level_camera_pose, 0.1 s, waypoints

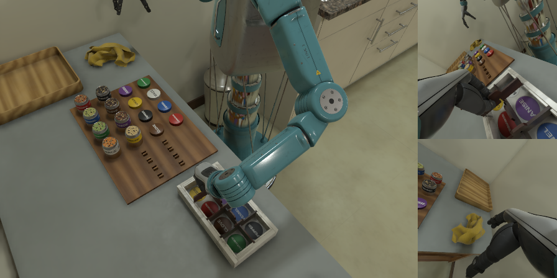R -297 632 1139, 0 100 0, -99 0 -12, 96, tips 15 -12 123, 21 106 124, 4 106 125. L -3 763 419, -5 100 3, 59 6 -80, 0, tips 15 -39 124, 21 -53 125, 5 -53 125. Base. Camera 841, 0 79 62, 100 0 0
R426658535500600500401500488096t500500500i500500500m500500500 L499691355495600503559506420000t500500500i500500500m500500500 B500500500

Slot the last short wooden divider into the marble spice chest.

L499691355495600503559505420000t502485494i499510495m500506497
